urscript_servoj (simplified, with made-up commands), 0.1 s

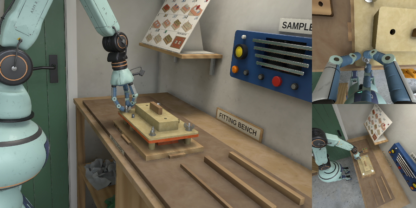R joints -9 12 130 -20 23 144, 392 33 110, 19 -9 -98, -46 -89 -1, 23, tips 0 -18 146, 15 -3 143, -16 21 148. Torso joints 291. Base. Camera -24 -1071 475, 43 86 -29, 90 -43 6
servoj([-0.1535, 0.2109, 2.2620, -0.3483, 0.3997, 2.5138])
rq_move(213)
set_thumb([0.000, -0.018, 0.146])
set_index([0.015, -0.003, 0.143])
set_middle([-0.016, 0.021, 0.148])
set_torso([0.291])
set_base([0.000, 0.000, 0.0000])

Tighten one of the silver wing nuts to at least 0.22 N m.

servoj([-0.1501, 0.2164, 2.2549, -0.3363, 0.4045, 2.6491])
rq_move(221)
set_index([0.015, 0.018, 0.148])
set_middle([-0.011, -0.003, 0.143])
set_base([0.000, 0.000, 0.0003])
